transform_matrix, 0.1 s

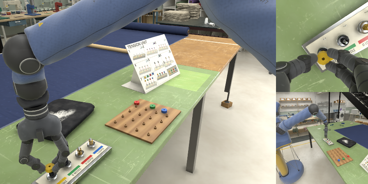R 792 -375 932, 0 0 -100, -74 -68 0, 17, tips 0 -20 176, 15 19 178, -15 19 177. Base. Camera 358 16 1422, 31 -85 -43, -94 -35 0
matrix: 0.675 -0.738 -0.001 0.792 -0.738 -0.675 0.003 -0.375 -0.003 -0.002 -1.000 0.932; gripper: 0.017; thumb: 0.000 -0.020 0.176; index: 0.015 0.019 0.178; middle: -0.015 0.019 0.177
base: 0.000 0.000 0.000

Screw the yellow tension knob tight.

matrix: 0.300 -0.954 0.000 0.791 -0.954 -0.300 0.004 -0.377 -0.004 -0.001 -1.000 0.931; gripper: 0.002; thumb: 0.000 -0.014 0.174; index: 0.015 0.016 0.176; middle: -0.015 0.015 0.176
